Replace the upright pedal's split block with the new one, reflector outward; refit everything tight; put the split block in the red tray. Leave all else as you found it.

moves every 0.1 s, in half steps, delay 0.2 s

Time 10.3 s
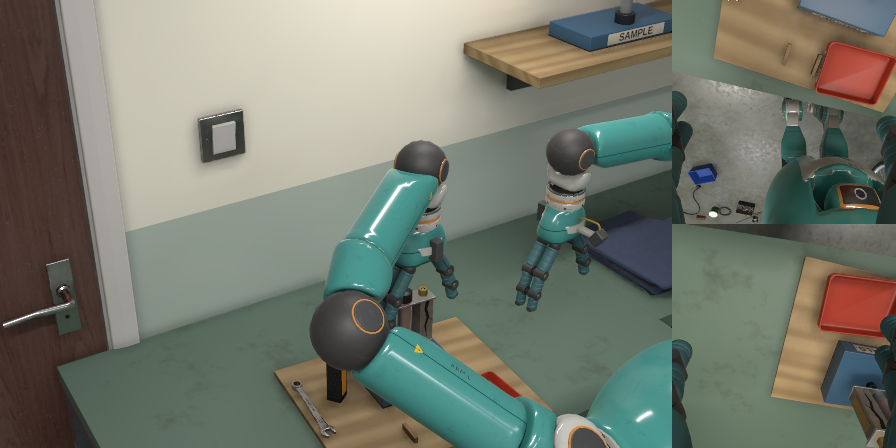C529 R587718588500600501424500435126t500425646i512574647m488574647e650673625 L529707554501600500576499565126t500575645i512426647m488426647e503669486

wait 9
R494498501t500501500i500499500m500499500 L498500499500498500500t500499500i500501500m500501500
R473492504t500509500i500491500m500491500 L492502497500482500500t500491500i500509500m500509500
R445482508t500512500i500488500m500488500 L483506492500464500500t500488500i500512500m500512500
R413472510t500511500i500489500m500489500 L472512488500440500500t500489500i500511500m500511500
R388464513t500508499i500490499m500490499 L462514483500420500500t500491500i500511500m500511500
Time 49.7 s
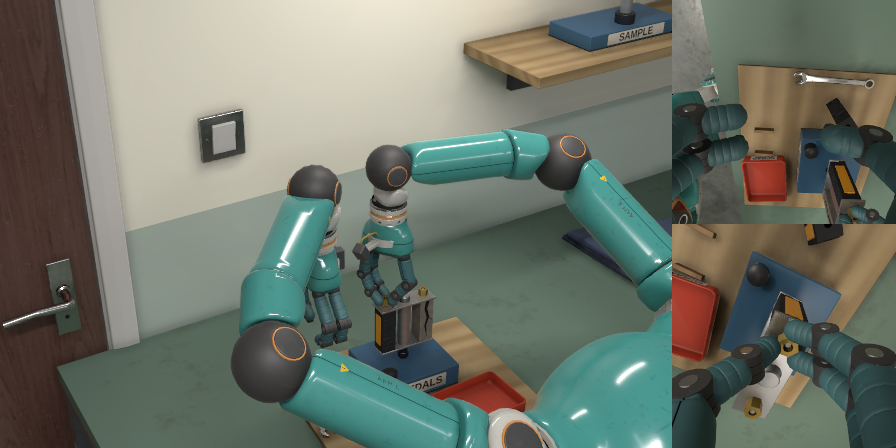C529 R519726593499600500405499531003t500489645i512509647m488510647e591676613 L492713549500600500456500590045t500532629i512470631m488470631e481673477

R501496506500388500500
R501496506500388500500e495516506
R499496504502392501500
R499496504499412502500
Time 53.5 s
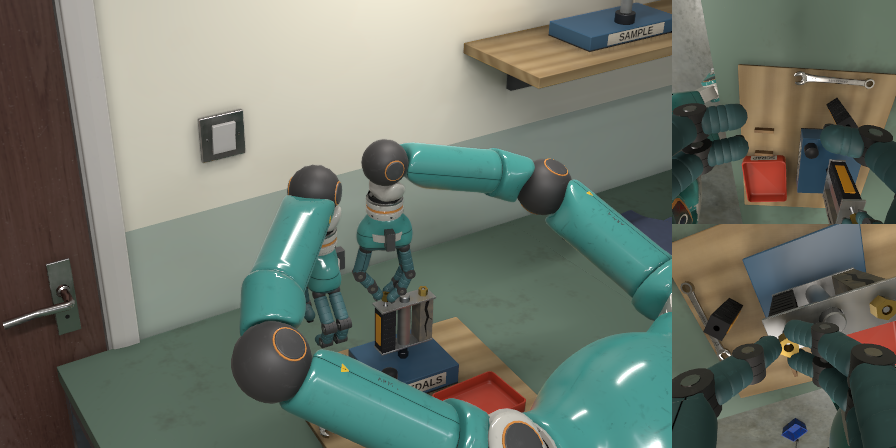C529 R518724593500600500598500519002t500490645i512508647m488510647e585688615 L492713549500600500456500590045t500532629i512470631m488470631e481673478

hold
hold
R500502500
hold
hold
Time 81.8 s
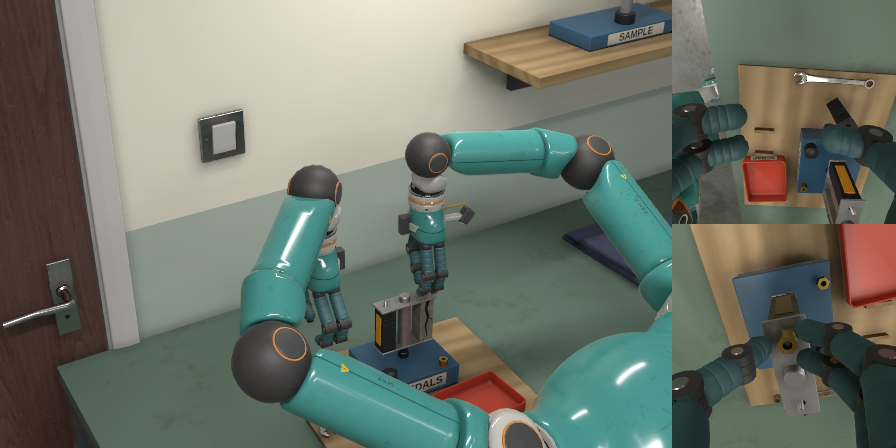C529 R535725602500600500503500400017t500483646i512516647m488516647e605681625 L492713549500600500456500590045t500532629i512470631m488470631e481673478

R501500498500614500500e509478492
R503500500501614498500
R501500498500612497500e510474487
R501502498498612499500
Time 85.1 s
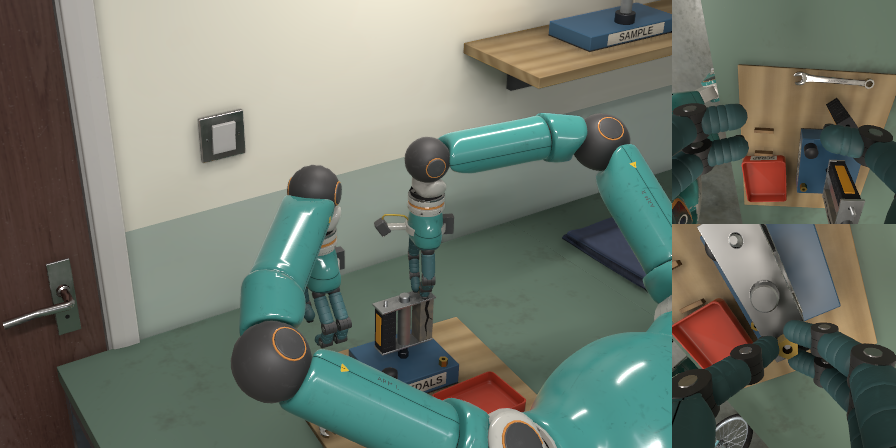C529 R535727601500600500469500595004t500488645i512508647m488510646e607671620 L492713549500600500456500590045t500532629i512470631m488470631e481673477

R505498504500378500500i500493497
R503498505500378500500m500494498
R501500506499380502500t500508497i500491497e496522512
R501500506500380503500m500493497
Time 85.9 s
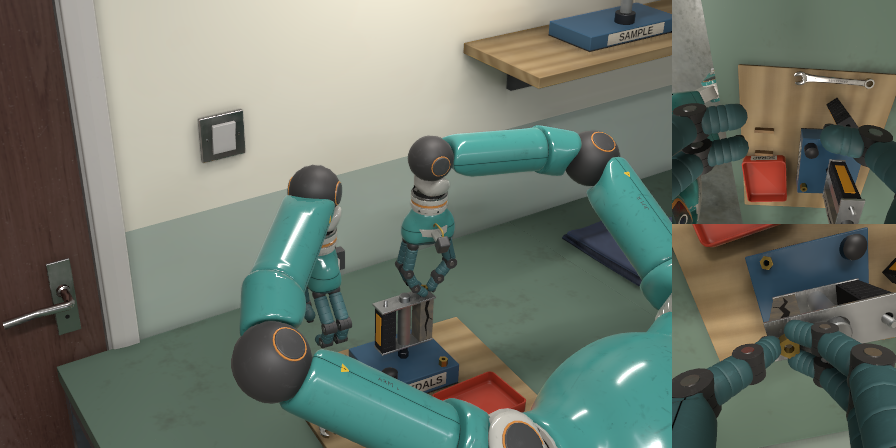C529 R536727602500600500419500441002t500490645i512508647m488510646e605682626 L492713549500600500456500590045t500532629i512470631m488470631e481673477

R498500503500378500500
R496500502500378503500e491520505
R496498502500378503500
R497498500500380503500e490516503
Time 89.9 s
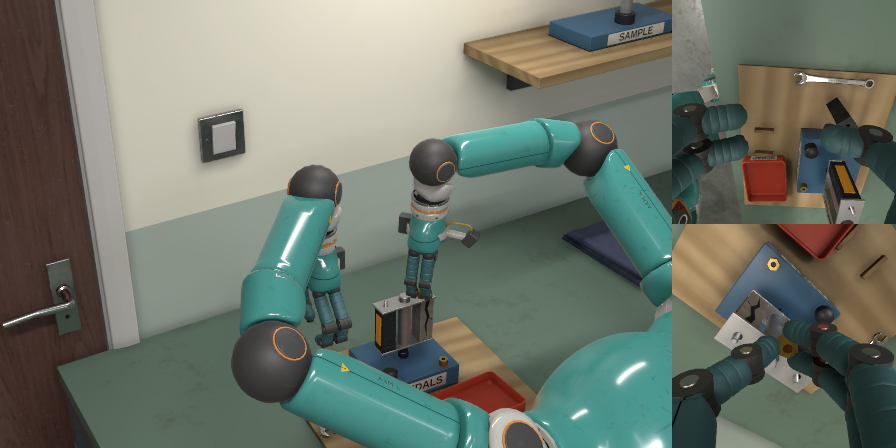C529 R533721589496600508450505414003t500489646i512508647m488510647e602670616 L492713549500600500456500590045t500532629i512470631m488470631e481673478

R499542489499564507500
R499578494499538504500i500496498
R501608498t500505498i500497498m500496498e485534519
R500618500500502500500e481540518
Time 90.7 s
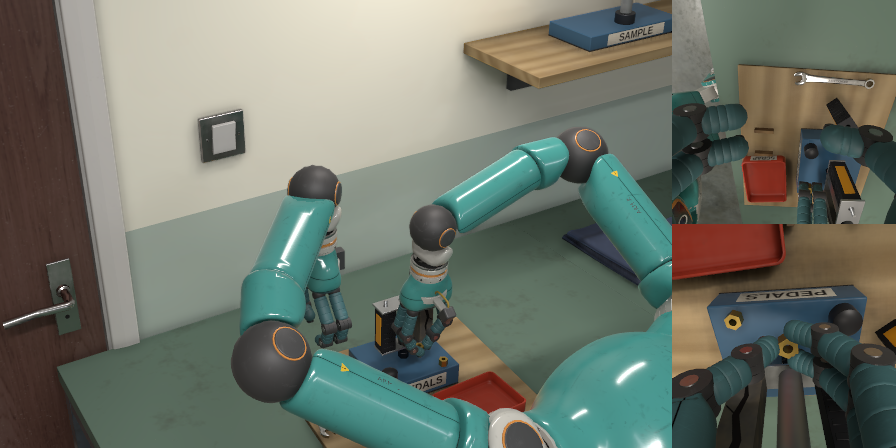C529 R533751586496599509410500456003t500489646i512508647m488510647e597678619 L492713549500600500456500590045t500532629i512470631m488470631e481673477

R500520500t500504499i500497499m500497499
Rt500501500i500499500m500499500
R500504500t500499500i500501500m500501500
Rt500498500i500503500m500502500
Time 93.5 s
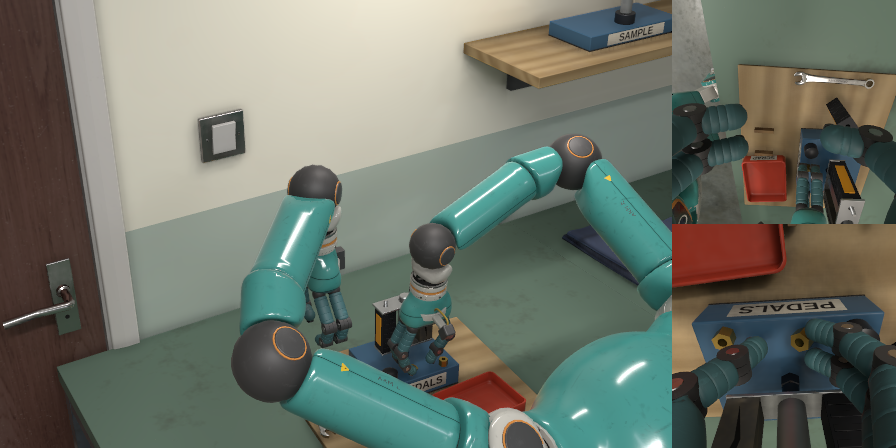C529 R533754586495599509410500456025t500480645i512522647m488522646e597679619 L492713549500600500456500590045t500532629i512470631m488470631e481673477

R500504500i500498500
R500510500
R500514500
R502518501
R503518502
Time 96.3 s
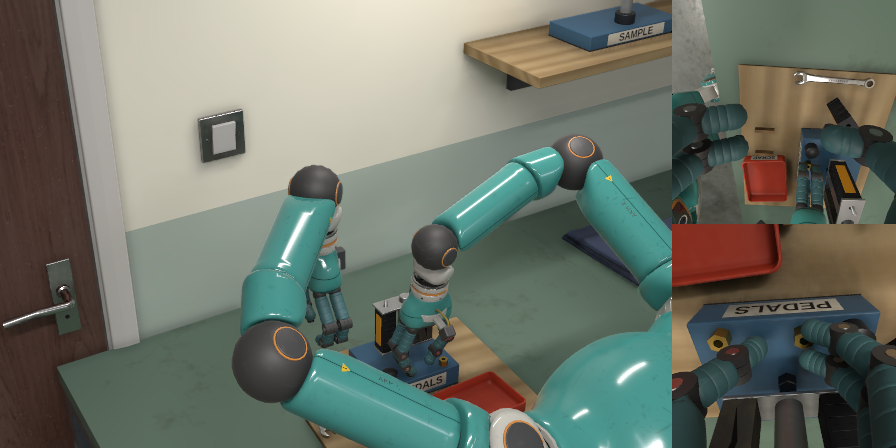C529 R533754586493599509410498456022t500480645i512520647m488519647e597679620 L492713549500600500456500590045t500532629i512470631m488470631e481673477

R500502500
R500502500
Rm500501500
Rm500498499
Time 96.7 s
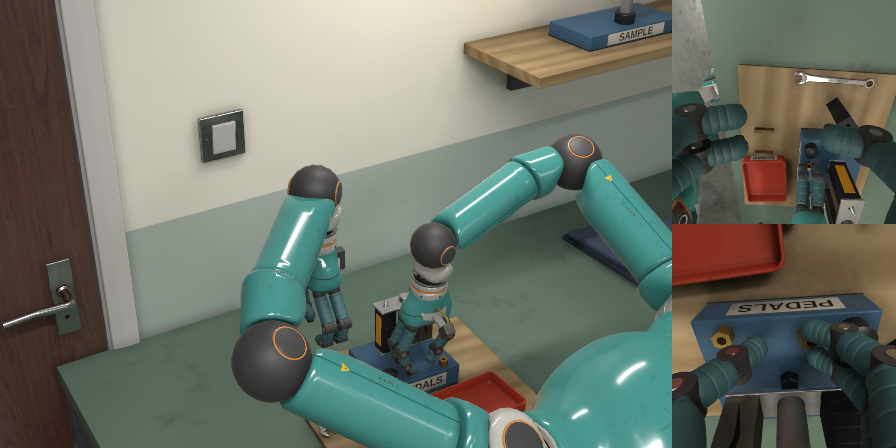C529 R533754586495599509410499456027t500480645i512520647m488529650e597679620 L492713549500600500456500590045t500532629i512470631m488470631e481673477

Rm500496499
R501506498m500494498
R501510498m500494498
R503516500m500493498
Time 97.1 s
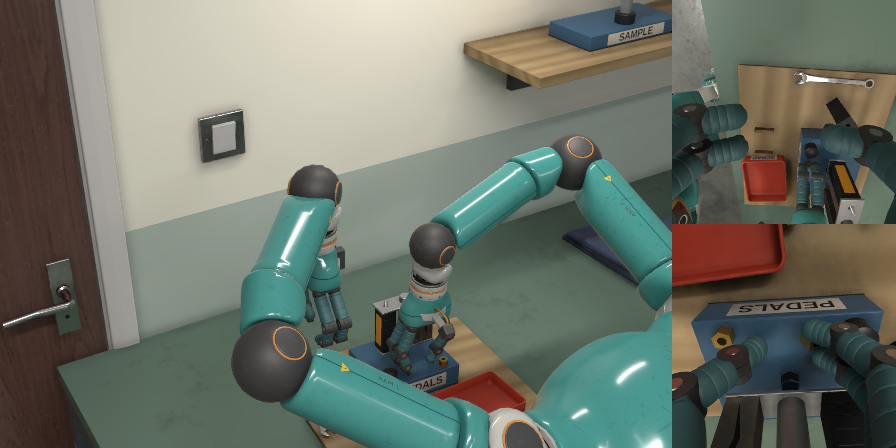C529 R533754586495599509410499456027t500480645i512520647m488527649e597679620 L492713549500600500456500590045t500532629i512470631m488470631e481673477

R504518501m500492498
R504518501m500490498e497500498
Rm500491498
Ri500502501m500492499
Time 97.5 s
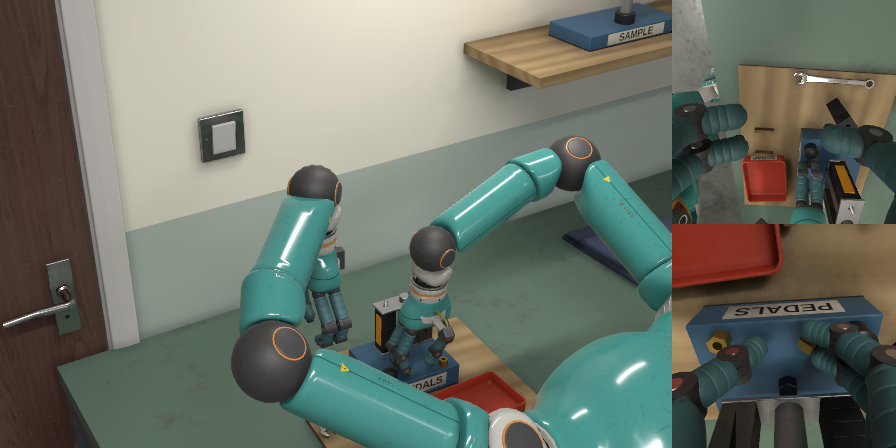C529 R533756586494599509410499456024t500480645i512518646m488523647e597680620 L492713549500600500456500590045t500532629i512470631m488470631e481673477

hold
Ri500503501m500492499
Ri500504501
Rm500492499
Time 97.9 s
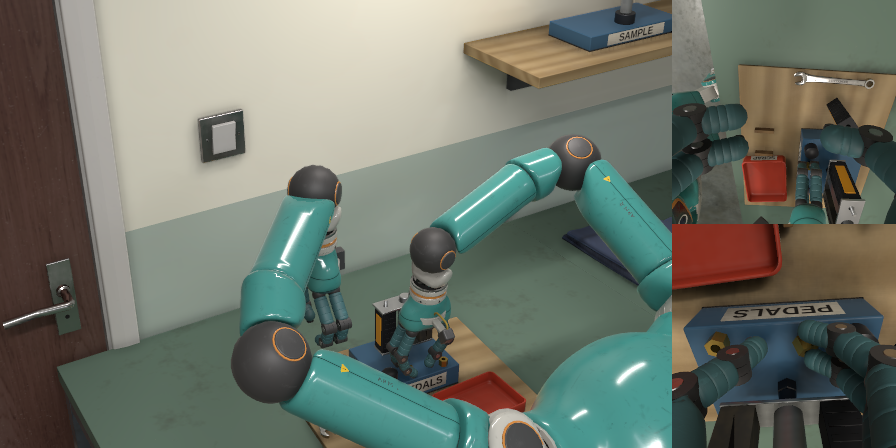C529 R532756586494599509410499456023t500480645i512518646m488522646e597679619 L492713549500600500456500590045t500532629i512470631m488470631e481673477

Ri500504501
Ri500504501m500492499
Ri500503501m500492499
hold
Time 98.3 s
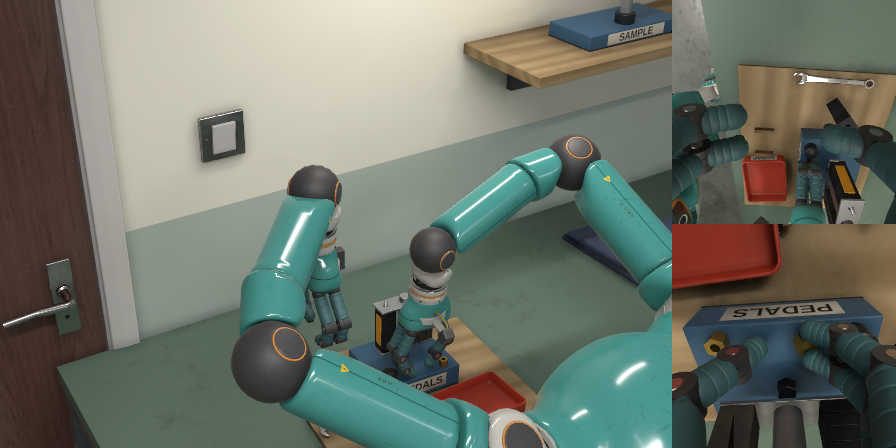C529 R532756586494599509410498456023t500480645i512520646m488520646e597679619 L492713549500600500456500590045t500532629i512470631m488470631e481673477

hold
hold
Ri500499500
Rm500499500
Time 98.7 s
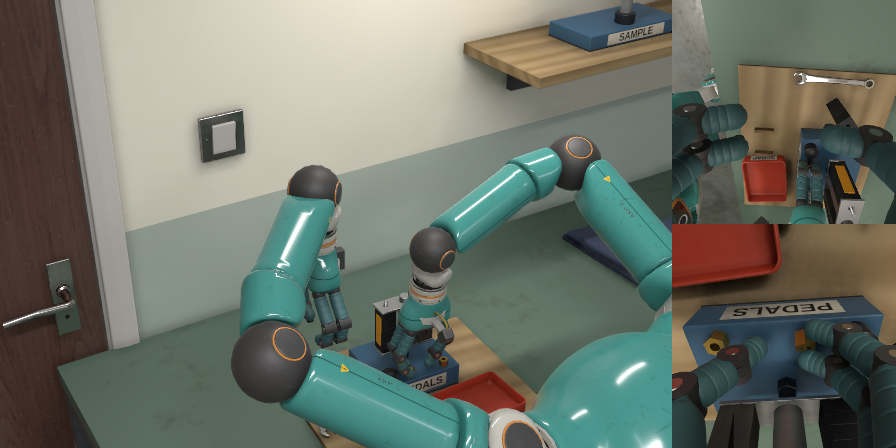C529 R532756586494599509410499456022t500480645i512523647m488515646e597679619 L492713549500600500456500590045t500532629i512470631m488470631e481673478

Ri500497500m500501501
Rm500502501
Ri500496500m500503501
Rm500504501
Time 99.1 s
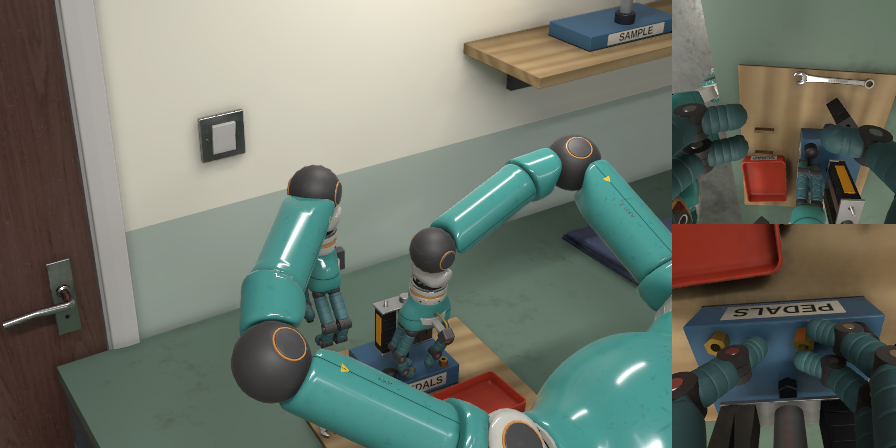C529 R532756586494599509410499456022t500480645i512523647m488514645e597679619 L492713549500600500456500590045t500532629i512470631m488470631e481673477

Ri500495499m500505501
Rm500506502
Ri500494499m500506502
R503508502i500494499m500506503
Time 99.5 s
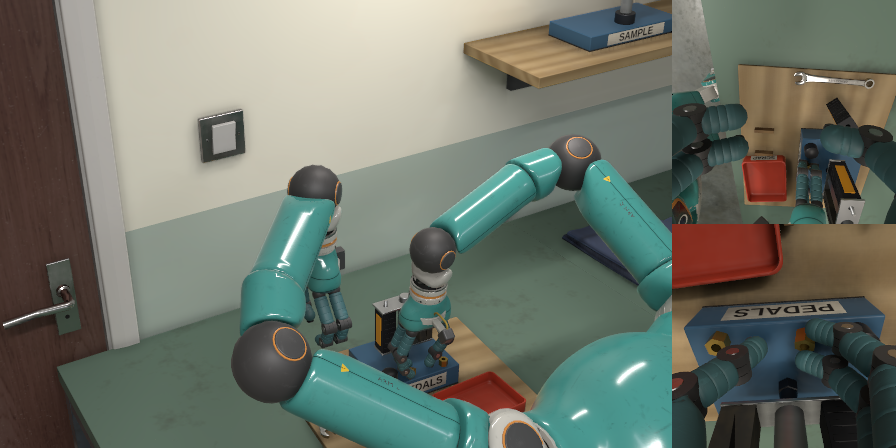C529 R533756586494599509410499456022t500480645i512522647m488516645e597679619 L492713549500600500456500590045t500532629i512470631m488470631e481673477

R503504502m500507503
R503500502i500495499
R503496500m500505502
R502492501i500498499m500503501
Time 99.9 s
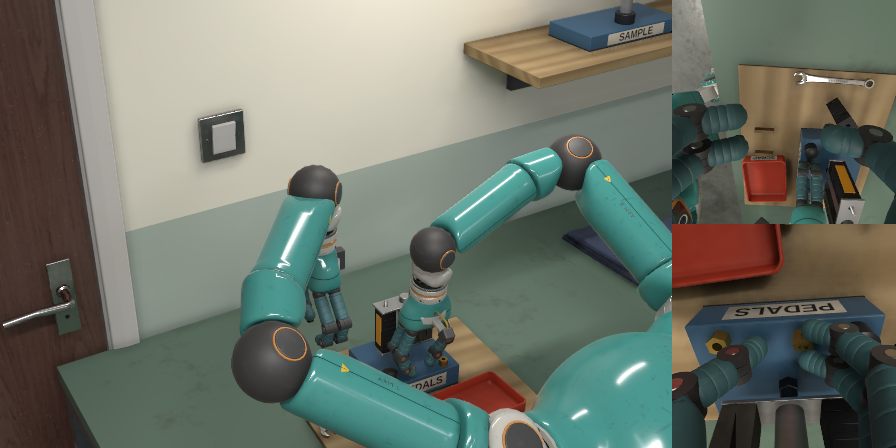C529 R533755586494599509410499456023t500480645i512519647m488520647e597679619 L492713549500600500456500590045t500532629i512470631m488470631e481673477

Ri500500499m500501500
R500496500i500503500m500498499
Rm500497499
Ri500503501m500497499
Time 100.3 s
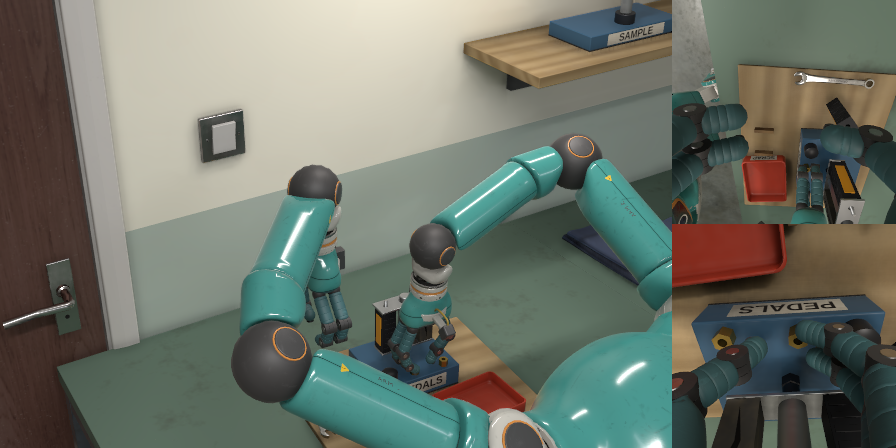C529 R533754586495599509410500456023t500480645i512516646m488523648e597679619 L492713549500600500456500590045t500532629i512470631m488470631e481673477

hold
R500502500
R500506500
R500510500
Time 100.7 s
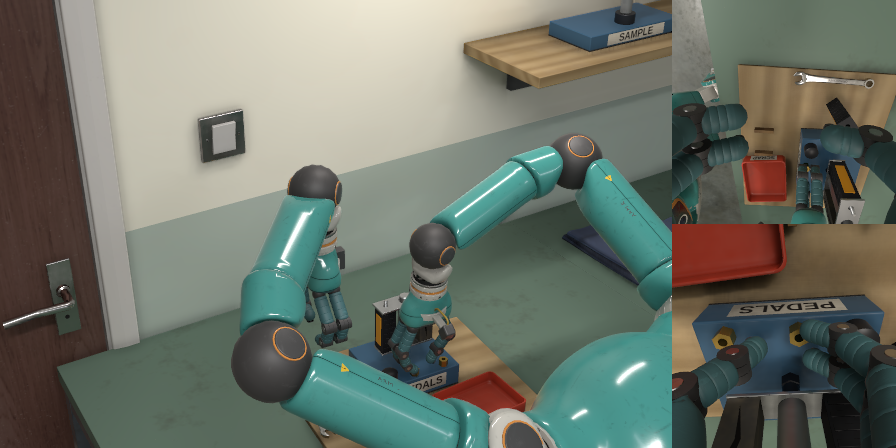C529 R533754586495599509410500456023t500480645i512519647m488521647e597679619 L492713549500600500456500590045t500532629i512470631m488470631e481673477

R500514500
R500514500
hold
hold
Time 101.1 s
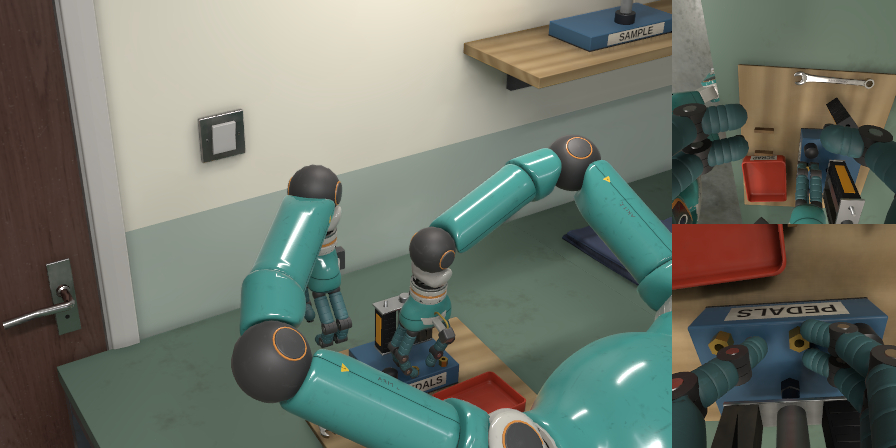C529 R533756586495599509410500456023t500480645i512519647m488521647e597680620 L492713549500600500456500590045t500532629i512470631m488470631e481673477

Ri500501500
hold
hold
hold
hold
Ri500501501
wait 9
R500498500i500502500
R500492500
R500486500i500501500
R500486500
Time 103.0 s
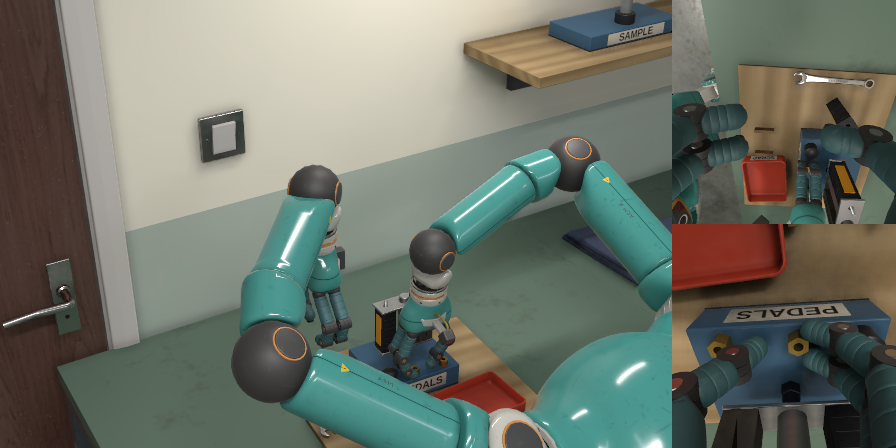C529 R533756586495599509410500456024t500480645i512520647m488521647e597680620 L492713549500600500456500590045t500532629i512470631m488470631e481673477

Ri500499500
hold
hold
R500506500
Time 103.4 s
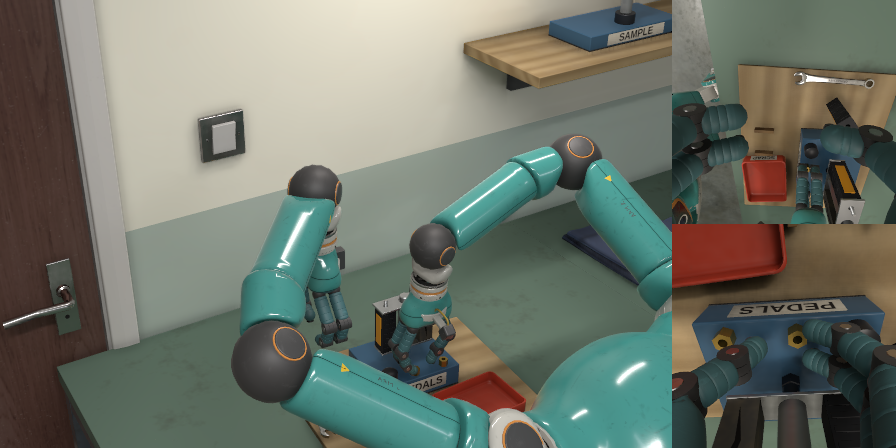C529 R533754586495599509410500456024t500480645i512520647m488521647e597679619 L492713549500600500456500590045t500532629i512470631m488470631e481673477

R500510500
R500514500
R500512500
R500508500
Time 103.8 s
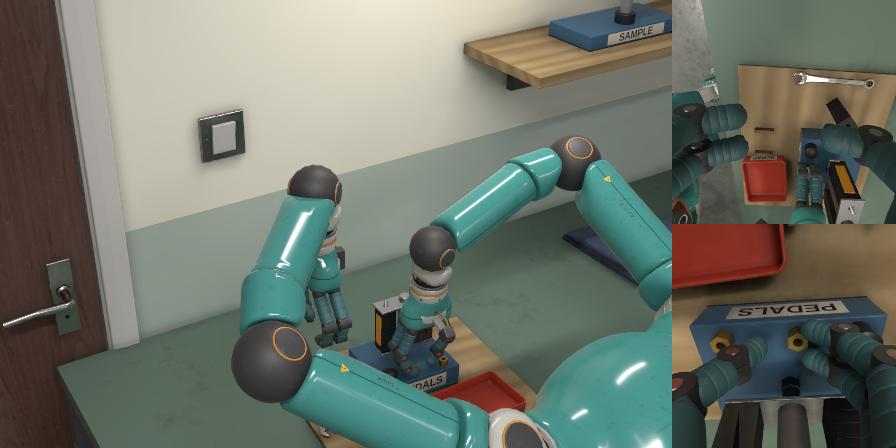C529 R533756586495599509410500456023t500480645i512520647m488521647e597680620 L492713549500600500456500590045t500532629i512470631m488470631e481673477

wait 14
Ri500501501
hold
hold
R500476500
R500444500e513472490
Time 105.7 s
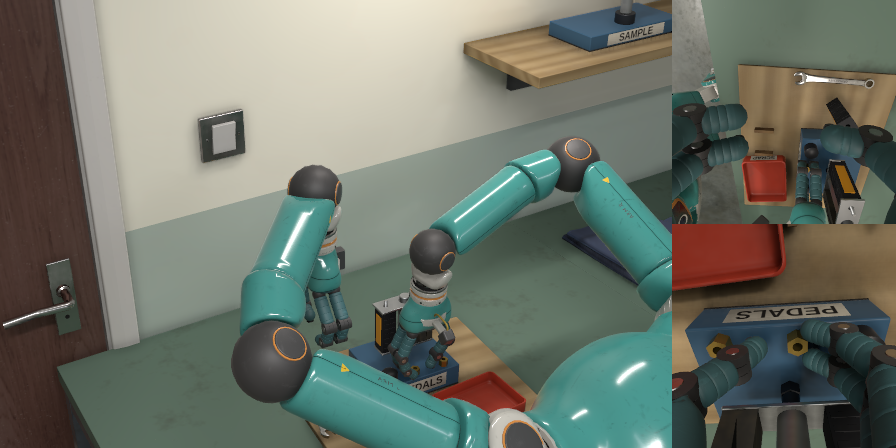C529 R533756586495599509410500456023t500480645i512519647m488521647e597680620 L492713549500600500456500590045t500532629i512470631m488470631e481673477

R500408500e520458485
R502388501i500499499e524454483 L503500502
R508378509e530456485 L515504520
R521386519498500499500t500496500i500503499m500503499e537462492 L528508542
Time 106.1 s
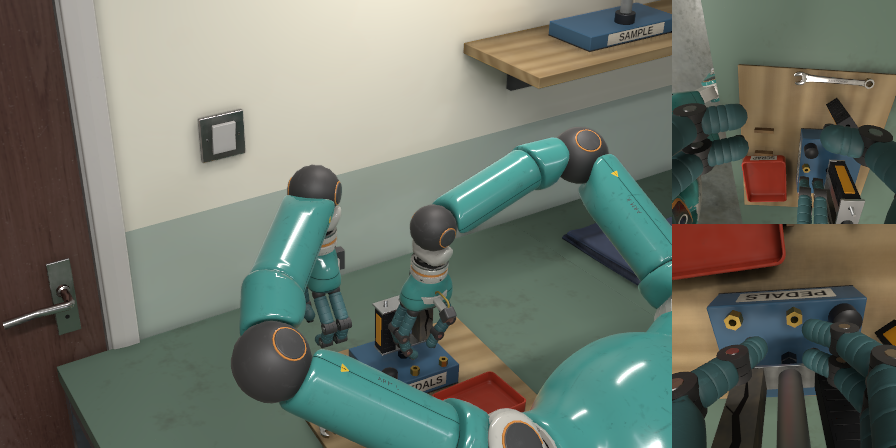C529 R533736586495599509410500456023t500480645i512520647m488520647e600673617 L493713549500600500456500590045t500532629i512470631m488470631e481673478

R548414543497500498500t500491500i500508500m500508500e560476512 L546510570
R572448567497500498500e583494533 L560512589
R588476583494500498500e598512545 L568516598
R591488585494500498500i500503500m500502500e602520543 L568514598
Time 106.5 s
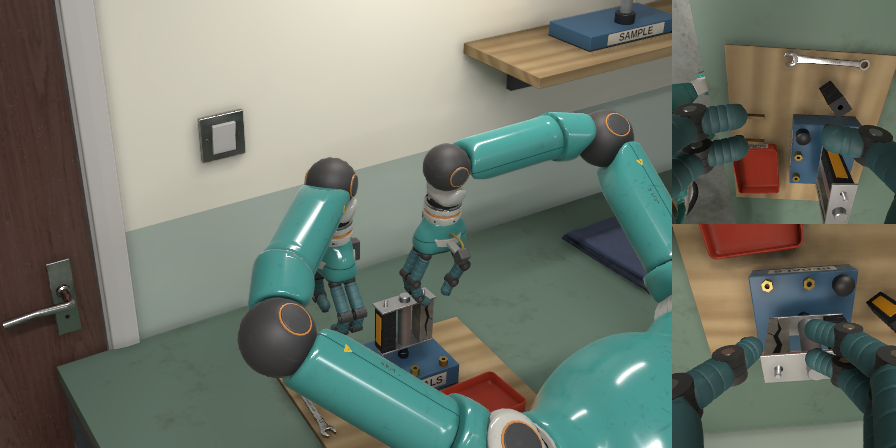C529 R545720597496600507410500456037t500472645i512526647m488527647e613668620 L503716565500600499456501590045t500532629i512470631m488470631e483669491

R592492584495500496500e599524536 L566514596502500501500
R592492584495500496500e598526527 L566514596
R592494584495500496500e595528519 L566516594
R587494580495500496500e585528512 L561516590
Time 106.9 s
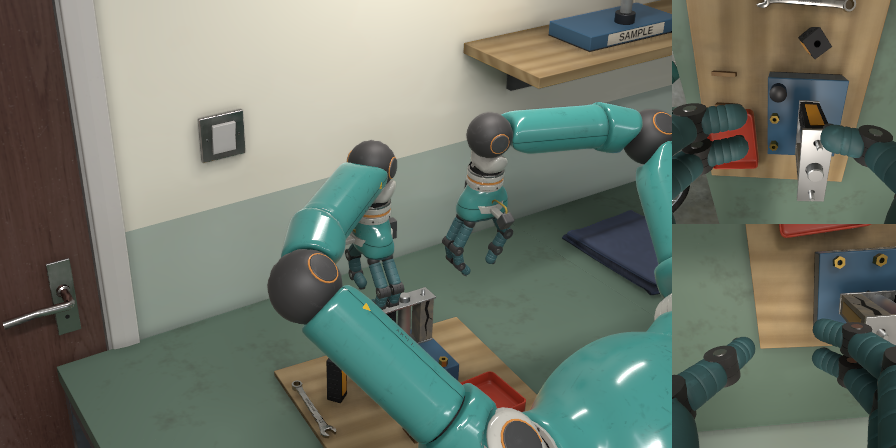C529 R563718612498600503410499456040t500471645i512528647m488528647e635672627 L516718583500600499456500590045t500532629i512470631m488470631e492667513

R569494565497500498500e567522505 L544520566
R548496546497500498500 L527526537
R525498523 L509520515
hold
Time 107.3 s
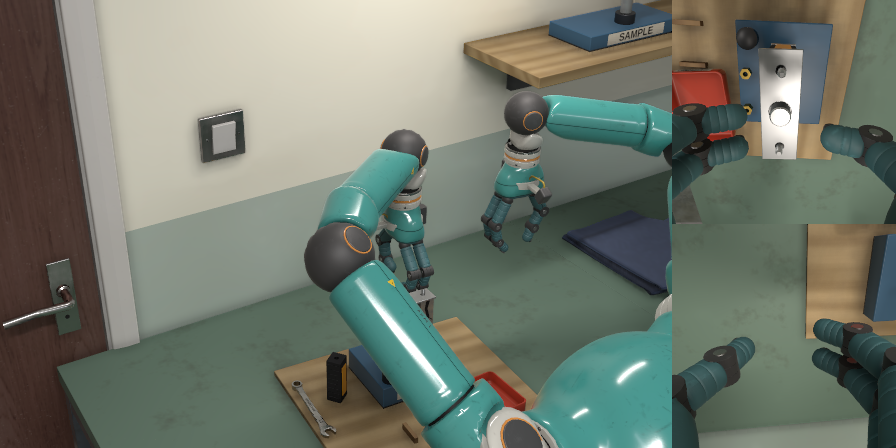C529 R579717627499600499410499456040t500471645i512528647m488528647e651678629 L527724598500600499456501590045t500532629i512470631m488470631e501669527

hold
hold
L505516491500496500500
L508534483500492500500t500498500
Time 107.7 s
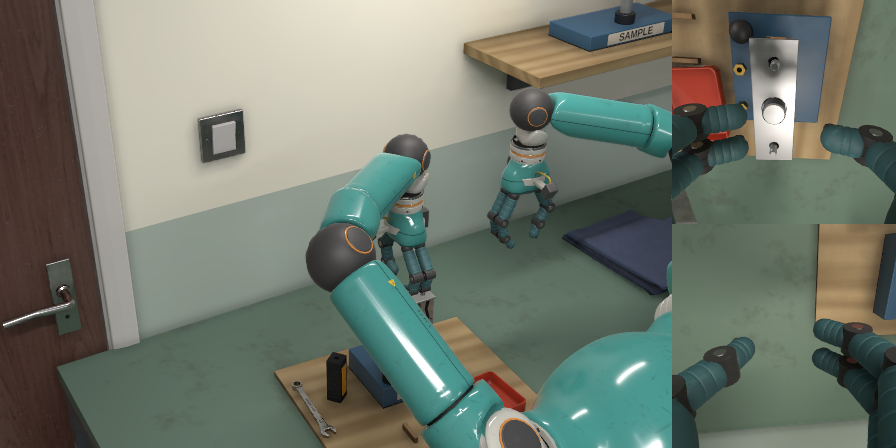C529 R579717627500600500410500456040t500471645i512528647m488528647e651678629 L527724598500600500456500590045t500532629i512470631m488470631e501669528

L506542487i500502500m500502500
L501536496
L498522499
hold
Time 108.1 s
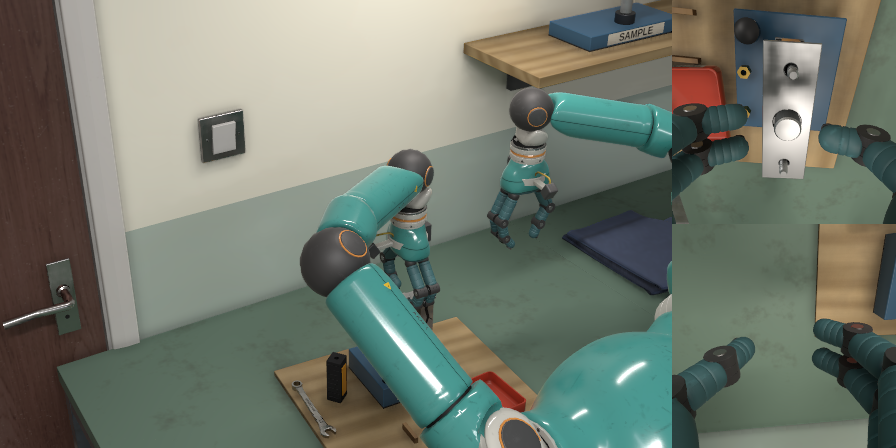C529 R579717627500600500410500456040t500471645i512528647m488528647e651678629 L528731596500600500453500588042t500530629i512471631m488471631e498671527

hold
Lt500496500i500504500m500504500
Lt500495500i500505500m500505500
Li500505500m500505500
Lt500497500i500505500m500505500
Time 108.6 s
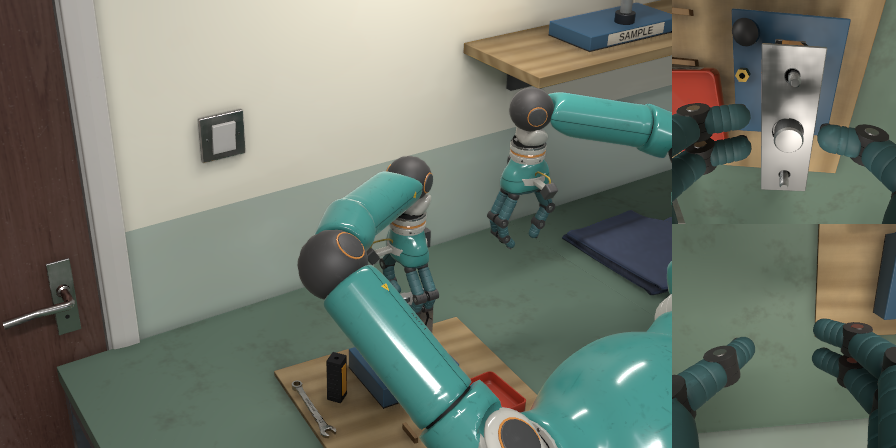C529 R579717627500600500410500456040t500471645i512528647m488528647e651678629 L528732595500600500453500588038t500528629i512473631m488473631e498671527

Lt500502500i500505500m500505500
Lt500503500i500505500m500505500
Li500505500m500501500
Li500505500m500499500
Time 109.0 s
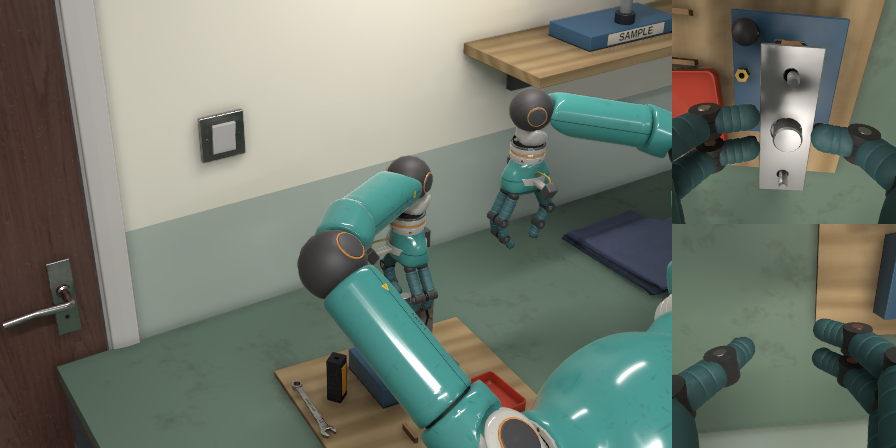C529 R579717627500600500410500456040t500471645i512528647m488528647e651678629 L527732595500600500453500588030t500526630i512479631m488479631e498671527

Li500502500
Lt500495499i500501499m500502499
Lt500494499i500502499m500504499
hold
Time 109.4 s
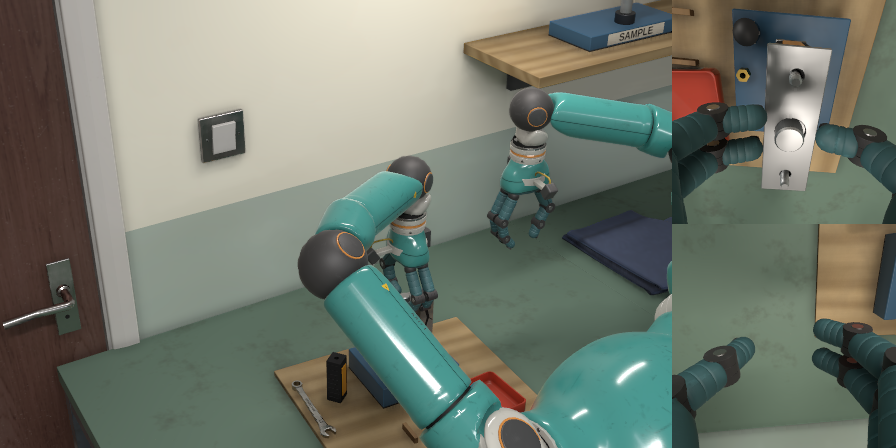C529 R579717627500600500410500456040t500471645i512528647m488528647e651678629 L528732595500600500453500588031t500529630i512482631m488479631e498671527

Lt500495499i500504498m500504499
hold
hold
L500494500
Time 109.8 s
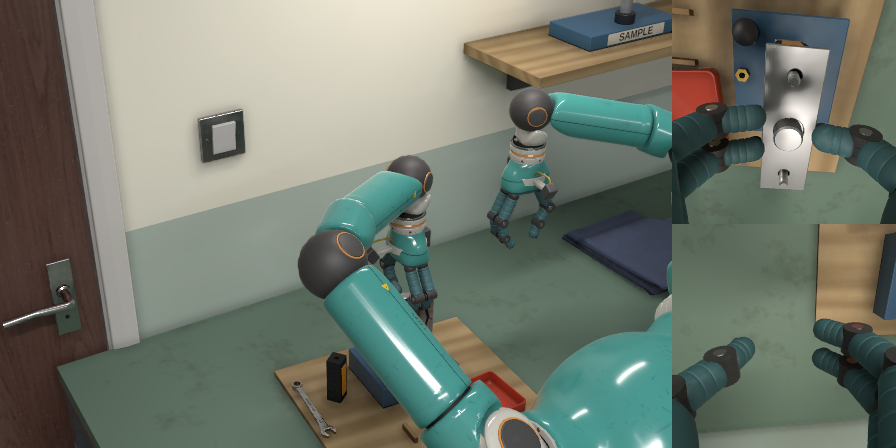C529 R579717627500600500410500456040t500471645i512528647m488528647e651678629 L527732595500600500453500588028t500526630i512481631m488480630e498671527

L500484500
L502478501
L502480501
L500488500t500494497i500505498m500504498
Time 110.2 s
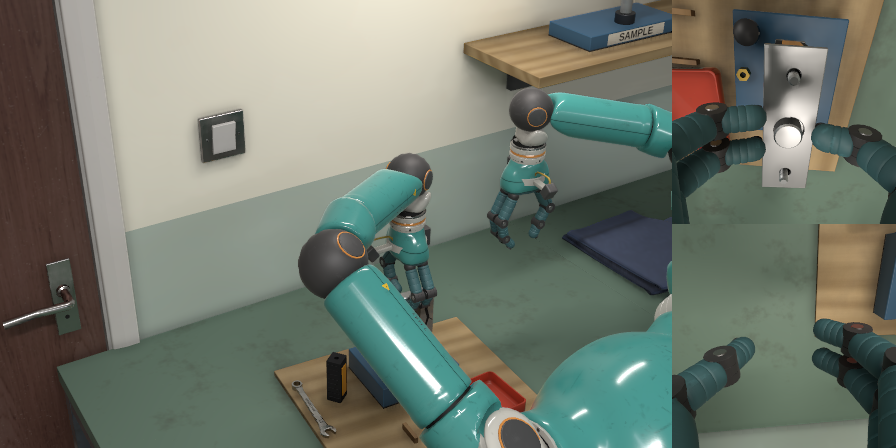C529 R579717627500600500410500456040t500471645i512528647m488528647e651678629 L527730595500600500453500588028t500526630i512481631m488481630e498670527

L500494500
L500498500t500492497i500507498m500506498
hold
R498500499500498500500 L498496499
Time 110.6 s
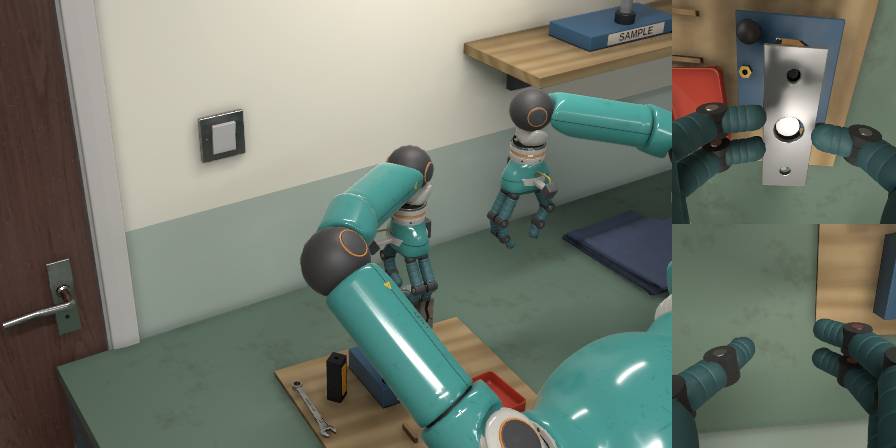C529 R579717627500600500410500456040t500471645i512528647m488528647e651678629 L528727596500600500453500588028t500526630i512481631m488481630e499670527

R488500493500486500500 L493476492
R470502483500470500500 L486456479
R447502470500448500500 L463462447
R428504458502428501500 L441480417500502500500e455488413
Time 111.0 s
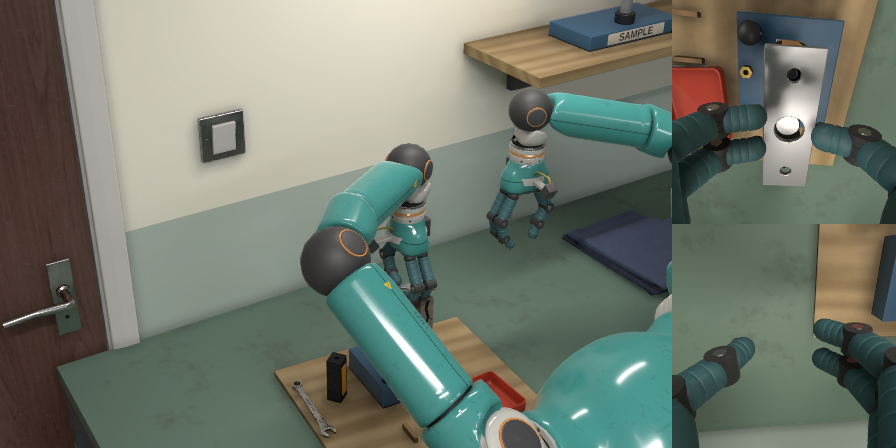C529 R578717626500600500414500450040t500471645i512528647m488528647e648678629 L527724594500600500453500588027t500526630i512482631m488481631e498668524

R413506449502412501500e413490497 L426492397
R407504444500406500500e404492492 L425496395500502500500
R405504442500402500500e398498487 L425500395
R406506445499402502500e397506485 L425500395498502499500
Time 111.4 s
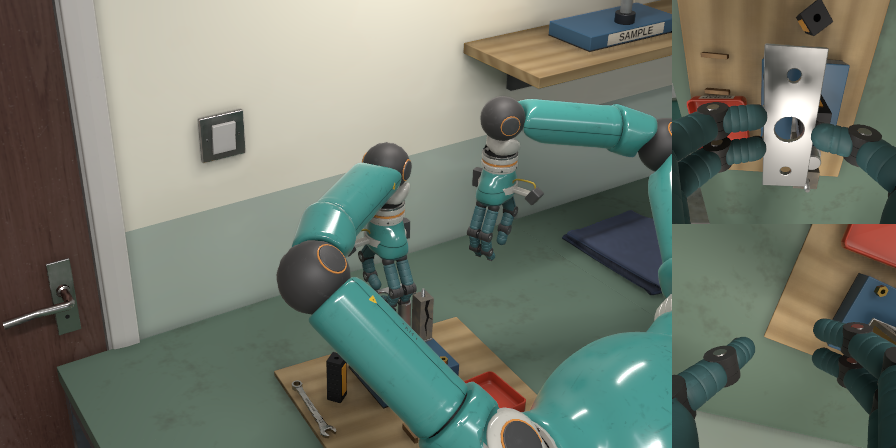C529 R561718617500600500453500412040t500471645i512528647m488528647e630676629 L514720577500600501454500589027t500526631i512482631m488481631e488667503

R413506449499408502500e407508479 L427500393
R424504455500420503500e421508478 L425498395499502502500
R443504465500440503500 L424500393499502502500
R463502479502460501500 L430498398
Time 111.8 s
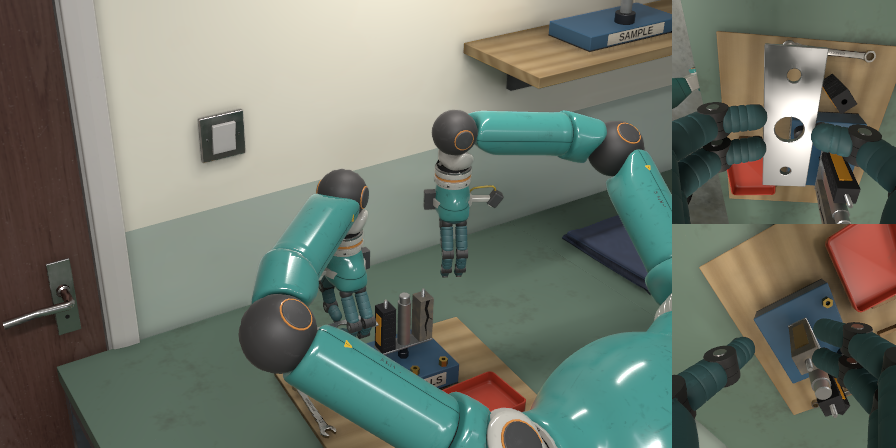C529 R542719606501600500520500402040t500471645i512528647m488528647e610677625 L498720554500600501455500589027t500526631i512482631m488481631e480674479

R483502492500480500500 L442502418
L458500441497502500500
R502500501 L478498470
hold
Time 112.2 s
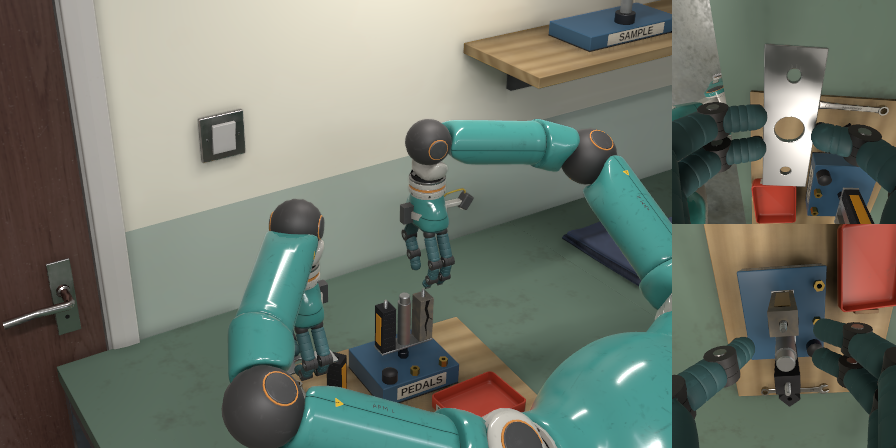C529 R535719602500600500544500410040t500471645i512528647m488528647e604678623 L483720535500600501455499590027t500526631i512482631m488481631e479682461

R500500500
hold
R500504500
R500520500 L500500500
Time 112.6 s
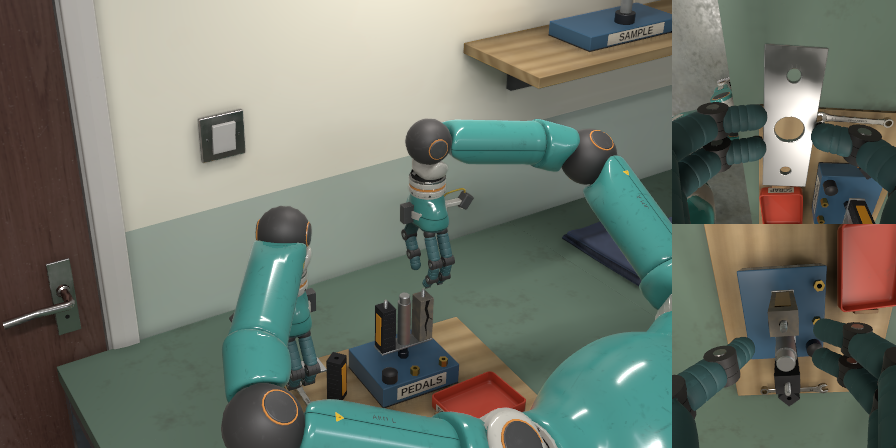C529 R535719602500600500544500410040t500471645i512528647m488528647e604678623 L482720532500600500456500590027t500526631i512482631m488481631e479682461

R500538500500498500500
R502550501
R502554501t500503500i500497500m500497500e506518512
R500546500t500505499i500496499m500495499
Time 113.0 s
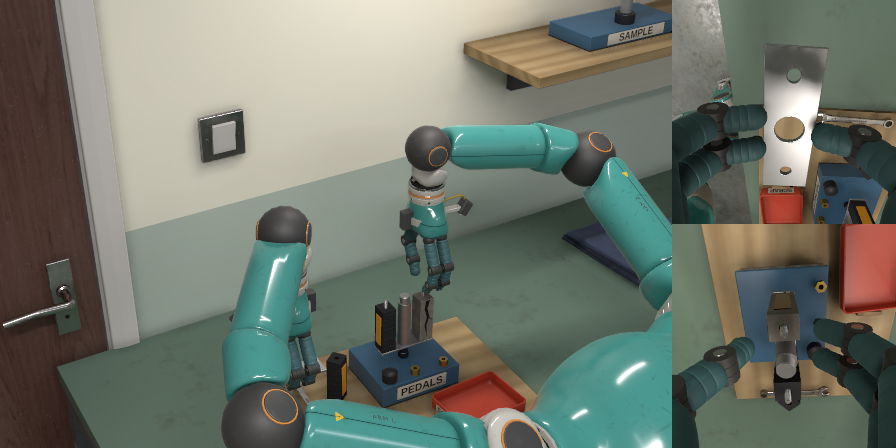C529 R535725602500600500545500411040t500471645i512528647m488528647e604682625 L482720532500600500456500590027t500526631i512482631m488481631e479682461

R500534500t500503500i500497500m500498500
R500518500t500507499i500495499m500494499
Rt500500501i500500501m500501500
R500500500m500501500
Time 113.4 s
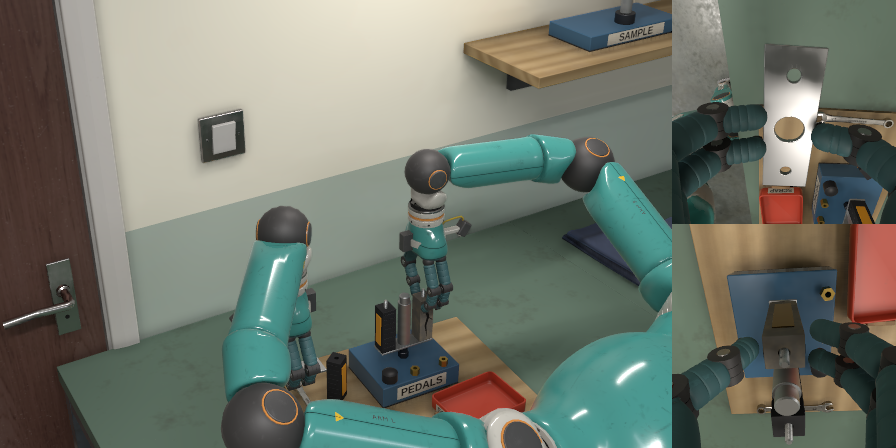C529 R535734602500600500545500411033t500474645i512525646m488525646e605684627 L482720532500600500456500590027t500526631i512482631m488481631e479683461

Rt500504501i500496501m500496501
Rt500505500i500495500m500496500 Lt500491496i500506498
Rt500506500i500494500m500495500
Rt500501500i500494500m500498500
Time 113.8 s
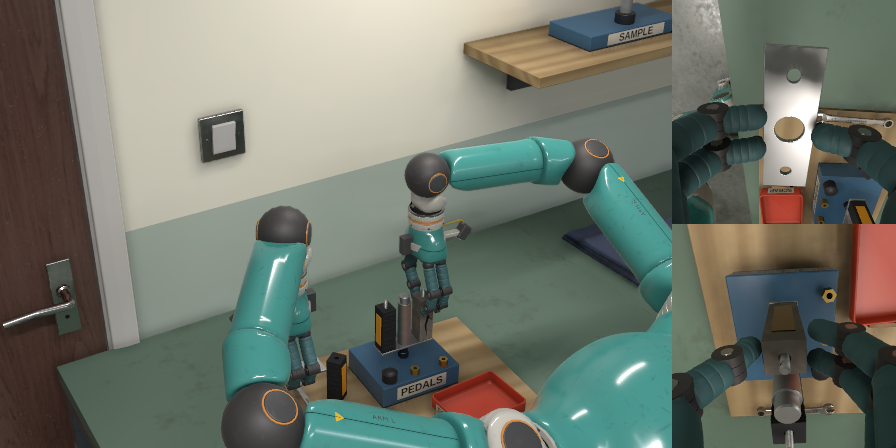C529 R535734602500600500545500411026t500478646i512522647m488522647e605684627 L482720532500600500456500590027t500526630i512482631m488481631e479683461

Rt500506498i500496499m500496499
Rt500514494i500490496m500490496
Rt500522490i500485493m500484494
Rt500522490i500483493m500483494
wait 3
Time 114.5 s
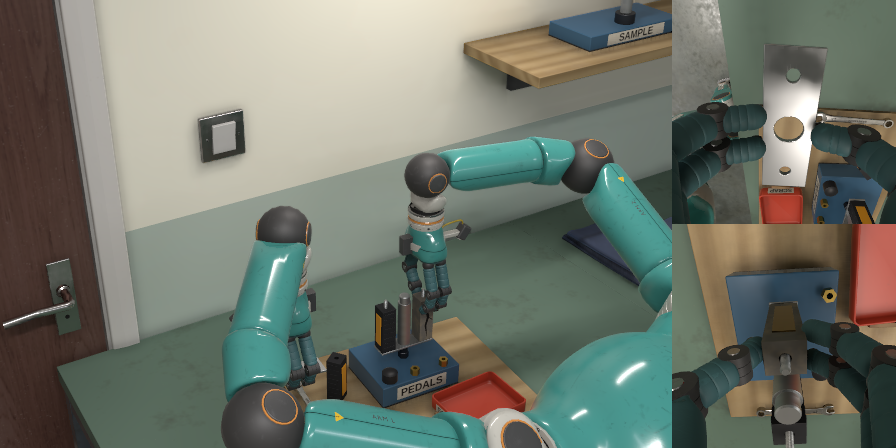C529 R535734602500600500545500411022t500481645i512520646m488520646e605684627 L482720532500600500456500590027t500526630i512481632m488481631e479683461

R500484500
R500468500
R500444500
R500426500
R500416500e499460476
R501410498
